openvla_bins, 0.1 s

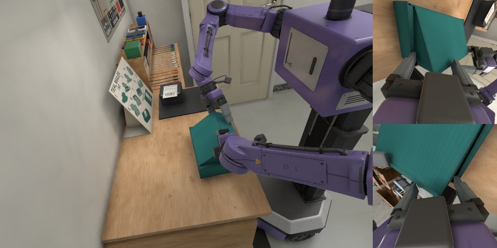R 144 -19 786, 42 89 17, -35 -1 94, 93. L 128 80 672, 2 3 100, -19 -98 4, 93. Base. Camera 642, -15 -73 -67

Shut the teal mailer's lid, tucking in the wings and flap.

128 130 127 138 130 137 255 128 128 128 128 128 128 254 128 128 128
